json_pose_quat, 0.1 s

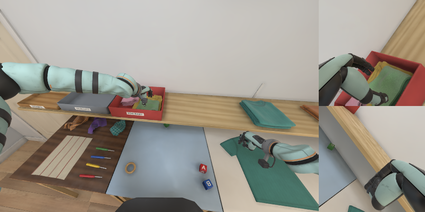R 359 -398 317, 26 4 -97, 96 13 26, 0, tips 18 37 67, 14 40 104, 5 37 63. L 536 63 446, 19 -8 -98, -89 40 -21, 54, tips 13 -6 104, 17 -73 105, 4 -73 105. Base. Head 0 40. Camera 81 -1 793, 76 0 -65, 0 -100 0
{"right": {"position": [0.359, -0.398, 0.317], "rotation": [0.086, 0.651, 0.748, 0.100], "gripper": 0.000, "thumb": [0.018, 0.037, 0.067], "index": [0.014, 0.040, 0.104], "middle": [0.005, 0.037, 0.063]}, "left": {"position": [0.536, 0.063, 0.446], "rotation": [0.059, -0.541, 0.834, -0.088], "gripper": 0.054, "thumb": [0.013, -0.006, 0.104], "index": [0.017, -0.073, 0.105], "middle": [0.004, -0.073, 0.105]}, "base": [0.000, 0.000, 0.000], "head": [0.000, 0.700]}

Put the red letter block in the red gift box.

{"right": {"thumb": [0.018, 0.037, 0.068], "middle": [0.006, 0.037, 0.063]}, "left": {"position": [0.536, 0.064, 0.454], "rotation": [0.065, -0.544, 0.831, -0.096], "gripper": 0.055, "index": [0.018, -0.074, 0.105], "middle": [0.003, -0.073, 0.105]}, "head": [0.002, 0.699]}
